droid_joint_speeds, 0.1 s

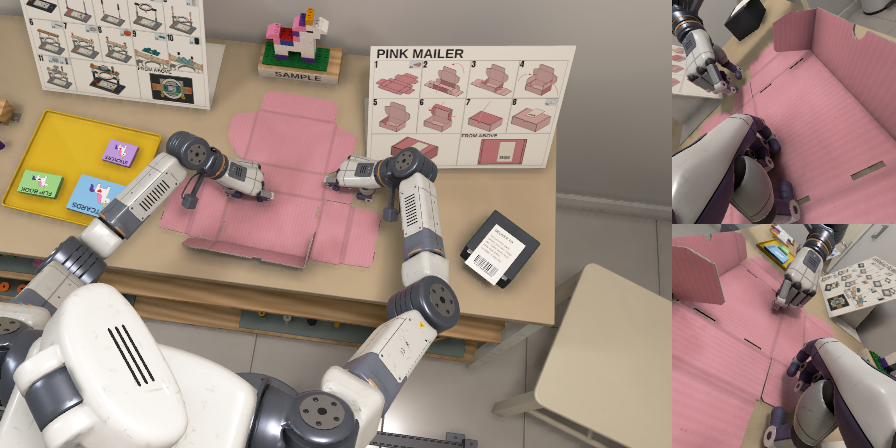R joints 49 23 -53 45 100 -68 -88, 611 -151 14, 1 16 -99, 5 99 16, 25, tips 17 19 106, 16 74 108, 6 44 74, -10 40 66, -21 39 60. L joints 33 15 -36 69 62 -72 -64, 553 66 -4, 2 0 -100, -9 100 0, 21, tips 14 -22 105, 17 -72 105, 6 -44 73, -10 -41 64, -22 -40 58. Torso joints 753. Base. Camera 48 -254 1330, 34 8 -94, 23 -97 0

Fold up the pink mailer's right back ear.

[0.13, -0.16, -0.39, -0.27, -0.01, 0.21, 0.00, 0.74, 0.000, 0.000, 0.000, 0.000, 0.000, 0.000, 0.000, 0.000, 0.000, 0.000, 0.000, 0.000, 0.000, 0.000, 0.000, 0.00, -0.01, 0.00, -0.03, 0.01, 0.01, -0.02, 0.75, 0.000, 0.000, 0.000, 0.000, 0.000, 0.000, 0.000, 0.000, 0.000, 0.000, 0.000, 0.000, 0.000, 0.000, 0.000, 0.006, 0.000, 0.000, 0.00]
